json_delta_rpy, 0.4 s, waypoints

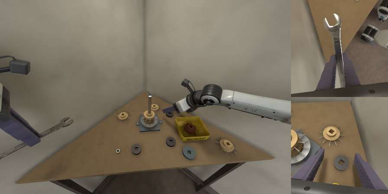R 565 -212 69, 56 29 -78, 45 -89 -1, 76. L 359 290 221, 0 0 -100, -80 -60 0, 17. Base. Camera 155 -12 506, 76 -11 -64, -14 -99 0

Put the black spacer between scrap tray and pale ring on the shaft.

{"right": {"position": {"x": 7.9, "y": -8.0, "z": -6.0}, "rotation": {"roll": -0.1, "pitch": 0.0, "yaw": -1.3}}, "left": {"position": {"x": -0.1, "y": 0.1, "z": 0.6}, "grip": 0.00}}
